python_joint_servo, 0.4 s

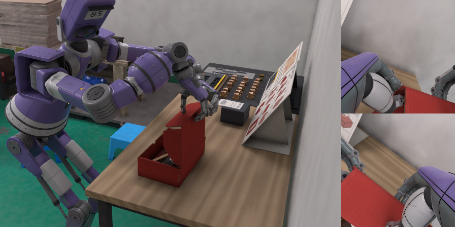R joints 116 29 -61 87 62 -101 51, 595 -107 226, -19 1 -98, 98 -4 -19, 39, tips 16 20 124, 21 74 125, 4 74 125, -13 74 122. L joints 105 43 -76 96 79 -27 81, 617 -9 206, -3 -92 -40, -100 -1 10, 0, tips 14 -43 122, 21 -56 124, 4 -60 125, -12 -63 122. Torso joints 376. Base. Camera 853 -1213 764, -26 86 -43, 95 31 4
right.servo_j([2.029, 0.499, -1.069, 1.521, 1.088, -1.770, 0.895])
right.gripper.move(0.039)
right.move_thumb(0.016, 0.020, 0.124)
right.move_index(0.021, 0.074, 0.125)
right.move_middle(0.004, 0.074, 0.125)
right.move_ring(-0.013, 0.074, 0.122)
left.servo_j([1.838, 0.744, -1.323, 1.684, 1.370, -0.476, 1.414])
left.gripper.move(0.000)
left.move_thumb(0.014, -0.043, 0.122)
left.move_index(0.021, -0.056, 0.124)
left.move_middle(0.004, -0.060, 0.125)
left.move_ring(-0.012, -0.063, 0.122)
torso.move(0.376)
base.move(0.000, 0.000, 0.000)

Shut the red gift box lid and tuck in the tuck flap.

right.servo_j([2.019, 0.510, -1.068, 1.544, 1.083, -1.766, 0.906])
right.gripper.move(0.044)
right.move_thumb(0.015, 0.016, 0.125)
right.move_index(0.021, 0.076, 0.125)
right.move_middle(0.004, 0.075, 0.125)
right.move_ring(-0.013, 0.076, 0.122)
left.servo_j([1.838, 0.749, -1.323, 1.690, 1.366, -0.482, 1.424])
left.gripper.move(0.003)
left.move_thumb(0.015, -0.042, 0.122)
left.move_index(0.020, -0.059, 0.124)
left.move_middle(0.004, -0.061, 0.125)
left.move_ring(-0.012, -0.063, 0.121)
